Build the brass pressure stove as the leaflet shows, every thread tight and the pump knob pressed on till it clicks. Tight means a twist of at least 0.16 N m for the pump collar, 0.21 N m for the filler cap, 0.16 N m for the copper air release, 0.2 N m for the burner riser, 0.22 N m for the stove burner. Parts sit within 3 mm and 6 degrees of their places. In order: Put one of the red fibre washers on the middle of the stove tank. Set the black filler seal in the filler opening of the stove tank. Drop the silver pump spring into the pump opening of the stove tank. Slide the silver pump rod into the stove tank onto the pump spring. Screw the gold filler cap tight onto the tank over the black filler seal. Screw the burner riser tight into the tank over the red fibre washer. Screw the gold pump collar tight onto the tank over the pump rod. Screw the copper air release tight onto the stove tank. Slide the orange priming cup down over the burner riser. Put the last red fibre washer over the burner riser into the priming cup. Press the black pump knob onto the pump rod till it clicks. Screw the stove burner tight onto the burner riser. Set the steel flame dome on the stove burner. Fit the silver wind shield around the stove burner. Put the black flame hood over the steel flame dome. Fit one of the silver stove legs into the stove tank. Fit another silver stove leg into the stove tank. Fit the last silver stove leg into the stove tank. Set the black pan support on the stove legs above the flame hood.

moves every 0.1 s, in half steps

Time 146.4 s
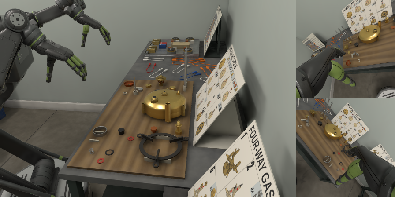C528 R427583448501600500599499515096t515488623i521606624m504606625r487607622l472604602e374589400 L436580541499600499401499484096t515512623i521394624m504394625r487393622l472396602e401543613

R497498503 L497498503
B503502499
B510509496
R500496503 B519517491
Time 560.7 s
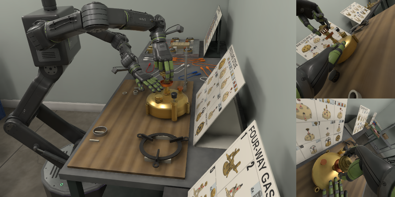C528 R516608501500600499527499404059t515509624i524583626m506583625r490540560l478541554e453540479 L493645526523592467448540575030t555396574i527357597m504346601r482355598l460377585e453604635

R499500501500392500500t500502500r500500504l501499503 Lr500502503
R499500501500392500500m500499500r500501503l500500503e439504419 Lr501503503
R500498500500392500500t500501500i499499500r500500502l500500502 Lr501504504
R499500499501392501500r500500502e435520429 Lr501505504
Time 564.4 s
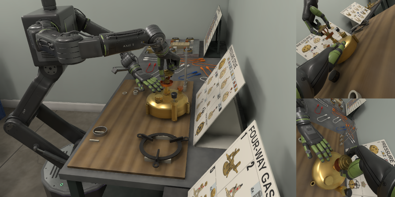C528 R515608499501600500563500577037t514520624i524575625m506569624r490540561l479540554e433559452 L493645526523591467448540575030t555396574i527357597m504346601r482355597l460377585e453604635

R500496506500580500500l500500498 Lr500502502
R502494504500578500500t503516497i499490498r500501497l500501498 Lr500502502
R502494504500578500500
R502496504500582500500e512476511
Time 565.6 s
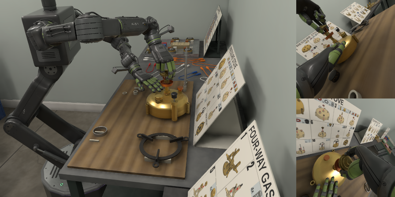C528 R516609502501600500538500408036t514520624i524574625m506568624r490542556l478542551e450548471 L493645526523592467448540575030t555396574i527356597m504346601r483355597l460377585e453604635

R501496499499612504500e554488593
R501494499500612503500e545480597 Li500502502r500502503
R501494499499614501500e538500593 Li500503503
R500494497499606501500e532512585 Li500502502
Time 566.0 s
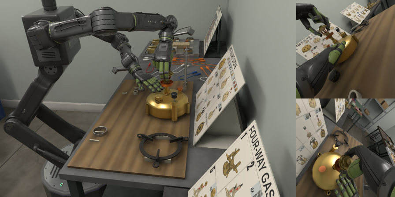C528 R517609501500600499458499409036t515520624i524574625m506568624r490543556l478542551e460547491 L493645526523591467448540575030t555396574i527357597m505346601r483355598l460377585e453604635

R500494497500566500500 Li500501501r500501502
R500494497500524500500 Lr500501501
Li499501501r500501501
hold
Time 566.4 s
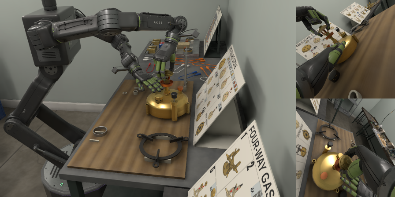C528 R517609501500600499434499425036t515520624i524574625m506568624r490543556l478542551e462549497 L493645526523592467448540575030t555396574i527356597m505346601r483355597l460377585e453604635

R499498499500500500500
hold
R499498499 Lm501528522
hold
R500498500500500500500t504515498i498490499m500497499 Lr499501501
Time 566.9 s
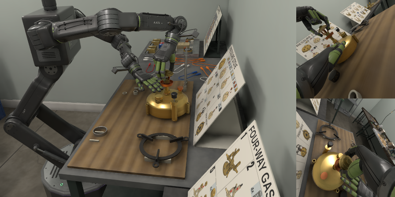C528 R517609501500600498434499425036t515521624i524574625m506568624r490543556l478542551e462549497 L493645526523592467448540575030t555396574i527356597m505346601r483355597l460377585e453604635

hold
R499498499
hold
Rt503514497
R499496499501498501500t502507499i499495500m500499500 Li500502502
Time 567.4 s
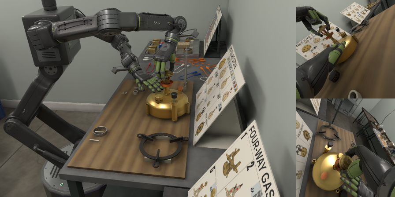C528 R517609501500600498434499425036t516521624i523575625m506568623r490543556l478542551e462549497 L493645526523592467448540575030t555396574i526356597m504346601r482355597l460377585e453604635

R498494496503492503500t500499500i500501500m500501500 Lr500502502
R498494496503464503500t500498500i500502500m500502500
R498494496501424501500t500497500i500504500m500505500
R498496496501400501500t500494500i500507500m500512501r500499502l500499502e467456438
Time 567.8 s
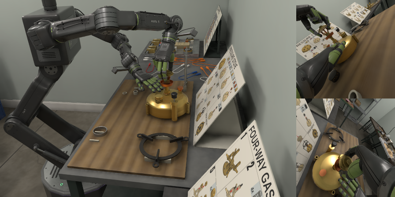C528 R517608501500600499458499409043t516517624i523578625m506571624r490543556l478542551e460545491 L493645526523591467448540575029t555396574i527357597m504346601r482355597l460377585e453604635

R499496499501394501500t499493500i500505500m501513501r500497504l500499503
R497498500500392500500t499494500i500502500m500508501r500498506l501497504 Lr501501501
R499498501500390500500t499497500l501499505e450480424
R499500501500392500500t500501500
